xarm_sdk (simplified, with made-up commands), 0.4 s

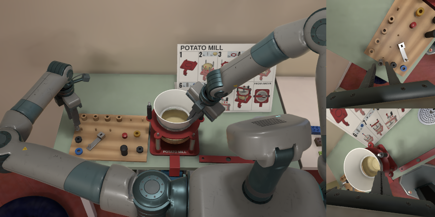R 461 121 184, 22 24 -95, -65 -69 -32, 2. L 525 585 77, 0 0 -100, -76 -65 0, 34. Base. Camera -299 214 1131, 65 1 -76, 3 -100 1
right.set_servo_cartesian([461.2, 121.4, 183.5, -161.2, 0.4, -43.4])
right.set_gripper_position(15)
left.set_servo_cartesian([524.6, 584.7, 77.4, 180.0, 0.1, -49.2])
left.set_gripper_position(229)
base.move(0.0, 0.0, 0.0)

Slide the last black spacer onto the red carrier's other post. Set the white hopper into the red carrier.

right.set_servo_cartesian([461.4, 120.7, 173.0, -161.0, 0.4, -43.4])
right.set_gripper_position(0)
left.set_servo_cartesian([524.7, 584.6, 77.4, 180.0, 0.2, -49.2])
base.move(0.2, 0.0, 0.0)
